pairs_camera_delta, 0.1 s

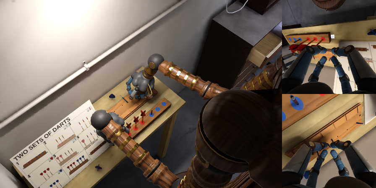R -39 2 1608, -40 56 73, -80 -59 2, 21, tips 0 -20 179, 20 0 179, 0 20 179, -20 0 179. L -120 180 1404, 13 28 95, -11 96 -26, 28, tips 0 24 178, 24 0 179, 0 -24 179, -24 0 179. Base. Camera 1431, 3 -54 -84

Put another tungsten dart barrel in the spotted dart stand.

R: position x=-23 y=+4 z=-2 rotation rx=+3.3 ry=+1.5 rz=-18.6 index index_x=+0 index_y=+0 index_z=+1 middle middle_x=+0 middle_y=+0 middle_z=+0 ring ring_x=+0 ring_y=+0 ring_z=+0 | L: position x=+0 y=+0 z=+0 rotation rx=+0.1 ry=+0.0 rz=-0.1 grip=+1 thumb thumb_x=+0 thumb_y=+0 thumb_z=+0 index index_x=+0 index_y=+0 index_z=+0 | base forward=+0 left=+0 turn_left=+0.0
